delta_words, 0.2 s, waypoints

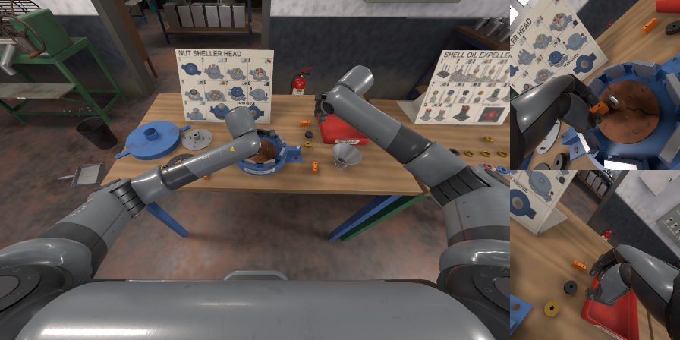R 264 438 579, 1 100 2, 3 -2 100, 25, tips 16 26 123, 25 67 125, 6 68 124, -13 40 66. L -24 491 481, -1 100 2, 0 2 -100, 6, tips 17 -36 122, 25 -59 124, 6 -58 124, -13 -40 61. Base. Head 0 54. Camera 552, 0 81 58, 100 0 0

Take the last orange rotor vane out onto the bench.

R right 20 up 6 near 73 tipnear 1 ccw 1 tipleft 1 close 1t500500500i500499500m500499500r500500500 L left 1 up 28 tipaway 0 close 6t503476490i499511496m500513494r500499497 B500500500 E500500
